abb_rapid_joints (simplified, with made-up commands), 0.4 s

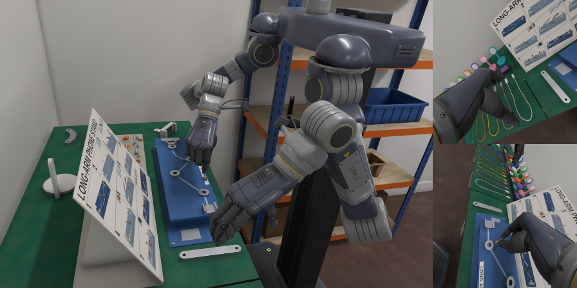R joints 19 52 -80 115 41 -77 23, 340 82 139, 2 3 -100, 47 88 3, 0, tips 16 38 125, 16 55 126, 6 44 68, -10 41 61, -21 40 55. L joints 95 40 -47 124 58 -106 -7, 338 399 207, 0 0 -100, -100 0 0, 96, tips 15 12 123, 21 -106 124, 4 -106 125, -13 -107 122, -28 -104 102. Torso joints 587. Base. Camera 528 809 613, -25 -85 -47, -97 25 6
T_ROB_R: MoveAbsJ [19.0,51.6,-80.5,115.4,41.3,-76.9,22.9], v10, fine, tool0;
T_ROB_R: g_MoveTo 0.0;
T_ROB_R: Set_thumb [15.7,38.5,125.0];
T_ROB_R: Set_index [16.1,54.6,126.3];
T_ROB_R: Set_middle [6.3,43.7,68.4];
T_ROB_R: Set_ring [-9.6,41.4,60.7];
T_ROB_R: Set_little [-21.2,40.2,55.0];
T_ROB_L: MoveAbsJ [94.8,40.3,-46.7,123.8,57.8,-106.0,-7.5], v10, fine, tool0;
T_ROB_L: g_MoveTo 96.0;
T_ROB_L: Set_thumb [15.1,12.0,123.1];
T_ROB_L: Set_index [21.1,-105.7,124.2];
T_ROB_L: Set_middle [4.0,-106.2,125.3];
T_ROB_L: Set_ring [-12.5,-106.9,121.5];
T_ROB_L: Set_little [-28.1,-104.4,102.2];
Set_torso [586.6];
Set_base [0.0,0.0,0.0];

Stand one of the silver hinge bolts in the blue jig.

T_ROB_R: MoveAbsJ [17.8,45.2,-84.0,118.8,23.3,-81.8,39.1], v80, fine, tool0;
T_ROB_R: Set_thumb [17.4,45.2,123.0];
T_ROB_R: Set_index [17.0,47.2,124.3];
T_ROB_R: Set_middle [6.3,43.7,69.1];
T_ROB_R: Set_ring [-9.7,41.6,60.4];
T_ROB_R: Set_little [-20.9,40.2,55.0];
Set_base [0.0,0.2,0.0];
